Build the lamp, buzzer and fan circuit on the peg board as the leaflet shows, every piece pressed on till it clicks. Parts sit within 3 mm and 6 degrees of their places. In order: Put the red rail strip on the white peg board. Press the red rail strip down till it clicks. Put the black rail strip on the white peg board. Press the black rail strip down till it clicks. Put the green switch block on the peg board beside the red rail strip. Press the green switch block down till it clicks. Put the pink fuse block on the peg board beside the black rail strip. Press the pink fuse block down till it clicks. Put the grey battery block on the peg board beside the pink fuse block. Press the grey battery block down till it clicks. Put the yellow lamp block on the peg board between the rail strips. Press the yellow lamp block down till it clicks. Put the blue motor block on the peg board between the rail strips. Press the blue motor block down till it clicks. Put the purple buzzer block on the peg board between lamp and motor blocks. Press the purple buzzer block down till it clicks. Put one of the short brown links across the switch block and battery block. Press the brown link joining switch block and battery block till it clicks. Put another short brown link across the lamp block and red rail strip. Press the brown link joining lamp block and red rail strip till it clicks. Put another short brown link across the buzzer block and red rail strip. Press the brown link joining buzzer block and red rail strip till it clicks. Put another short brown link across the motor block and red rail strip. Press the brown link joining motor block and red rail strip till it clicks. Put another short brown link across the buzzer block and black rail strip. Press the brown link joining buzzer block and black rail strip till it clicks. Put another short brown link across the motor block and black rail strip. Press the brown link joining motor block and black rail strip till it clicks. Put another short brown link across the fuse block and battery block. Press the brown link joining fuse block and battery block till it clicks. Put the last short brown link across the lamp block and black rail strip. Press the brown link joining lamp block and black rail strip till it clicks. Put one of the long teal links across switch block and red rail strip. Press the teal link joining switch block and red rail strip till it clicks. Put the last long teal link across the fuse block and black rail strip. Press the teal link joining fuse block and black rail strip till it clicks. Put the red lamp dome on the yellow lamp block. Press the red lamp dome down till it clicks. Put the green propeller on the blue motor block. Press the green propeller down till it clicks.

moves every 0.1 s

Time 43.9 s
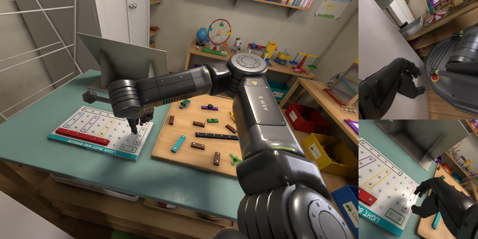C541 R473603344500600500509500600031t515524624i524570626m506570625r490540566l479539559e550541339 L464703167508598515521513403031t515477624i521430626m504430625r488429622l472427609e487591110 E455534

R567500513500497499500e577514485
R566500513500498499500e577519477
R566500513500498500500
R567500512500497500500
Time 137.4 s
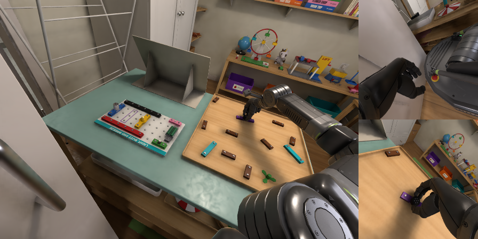C541 R602615394500600500519500598025t515524624i524564625m506564626r490540566l478539559e615563294 L464703167508599515521513403031t515477624i521430626m504430625r488429622l472427609e486591110 E455534

Rt502519495i499491498m500495497r500500497l501500497
Rt501516496m500494497
Rm500493497r500500497l501500497
Rt501515496r500500497l501501498
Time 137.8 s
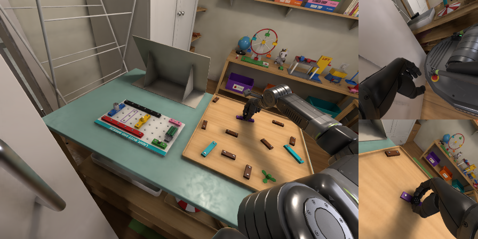C541 R602615394500600500519500598022t515527624i524563625m506564625r490540563l479539556e615563293 L464703167508599515521513403031t515477624i521430626m504430625r488429622l472427609e486591110 E455534

R498493500t502516496i498491498l501501498
R498483500t502517495r500500497l500500498
R487474499500499500500i498491497m499492497l500500498
R468470496500498500500t502518495i498490497r500501497l500500498
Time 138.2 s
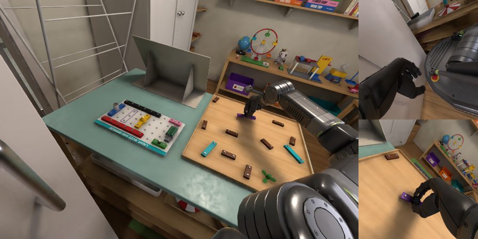C541 R602611394500600500519500598022t515527624i524564626m506564625r490540560l479540554e615562293 L464703167508599515521513403031t515477624i521430626m504430625r488429622l472427609e486591110 E455534

R450475494500491500500l500501498
R439486493500482500500t502518495m500492497r500501498e496502508
R435496493499478500500t502521494i498488496m500491497r499501498
R433499493499479500500l500501499
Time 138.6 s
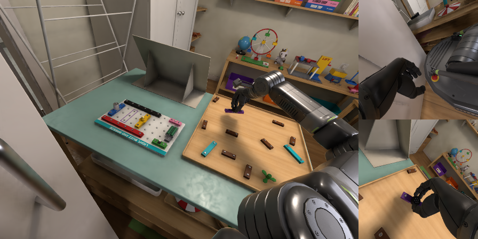C541 R578603391500600500498500600022t515527624i523564626m506564625r490541557l479541552e614562297 L464702167508599515521513403031t515477624i521430626m504430625r488429622l472427609e486591110 E455534

R432499492500481500500r500501499
R432499492500482500500r500502499
R432500492500482501500
R432499492500482501500
